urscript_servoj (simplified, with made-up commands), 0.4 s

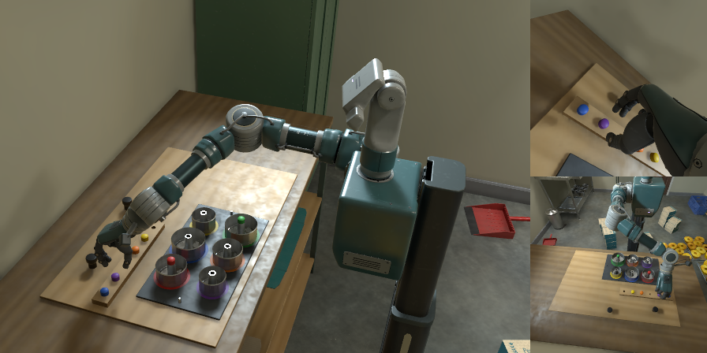R joints 95 2 -110 70 -116 61 -100, 650 131 83, -1 0 -100, 100 3 -1, 36, tips 15 21 124, 24 72 125, 6 72 125, -10 40 66, -22 39 59. Torso joints 697. Base. Camera 20 1081 1135, 21 -79 -58, -96 -28 4
servoj([1.6566, 0.0339, -1.9220, 1.2304, -2.0302, 1.0730, -1.7520])
rq_move(159)
set_thumb([0.015, 0.021, 0.124])
set_index([0.024, 0.072, 0.125])
set_middle([0.006, 0.072, 0.125])
set_ring([-0.010, 0.040, 0.066])
set_little([-0.022, 0.039, 0.059])
set_torso([0.697])
set_base([0.000, 0.000, 0.0000])

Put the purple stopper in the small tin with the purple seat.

servoj([1.6152, 0.0099, -1.9378, 1.1715, -2.0495, 1.0346, -1.7654])
set_middle([0.006, 0.073, 0.125])
set_little([-0.021, 0.039, 0.058])
set_base([0.000, 0.000, 0.0002])
